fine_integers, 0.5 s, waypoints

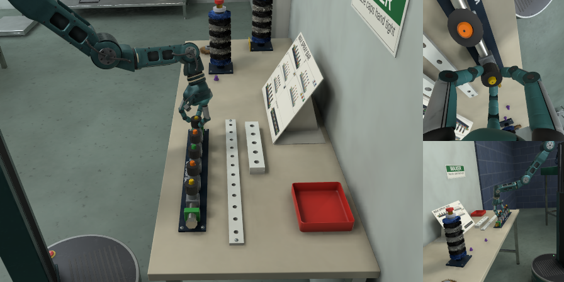R 562 -37 111, -5 21 -98, -26 94 21, 34, tips 0 -30 152, 20 11 152, -20 12 152. Base. Camera 143 -1209 895, 31 75 -58, 92 -40 -3
56187,-3744,11087,4096,-30699,-3311,3382,0,-2996,15189,1953,1128,15197,-2003,1156,15208,0,0,0

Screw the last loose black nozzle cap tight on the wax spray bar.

56178,-3868,11050,-13683,-29136,-3137,1890,0,-1903,14785,597,324,14494,-599,354,14505,53,0,-6
